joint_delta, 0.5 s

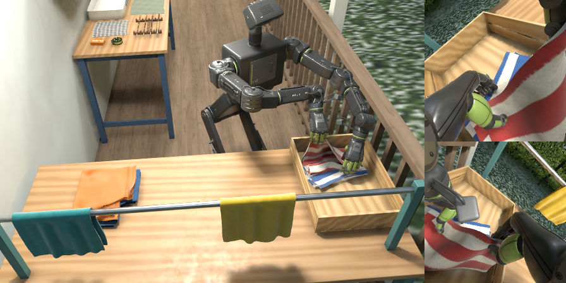R joints 98 10 -98 90 57 -94 107, 546 -3 972, 9 0 -100, 90 -44 8, 0, tips 15 34 123, 21 47 125, 5 44 124, -12 46 121, -28 49 109. L joints 80 16 -84 44 101 -60 -20, 631 77 861, -24 -4 -97, -69 71 14, 58, tips 15 -10 124, 21 -83 125, 4 -84 125, -12 -84 122, -28 -86 109. Torso joints 391. Base. Camera 1407 -1050 2119, -65 37 -66, 52 86 -3

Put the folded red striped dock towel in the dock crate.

Rt504533483i497479489m501492495r500500500l500500500 L497514499523496503509483t500491500i500509500m500509500r500509500l500510500 B500500500
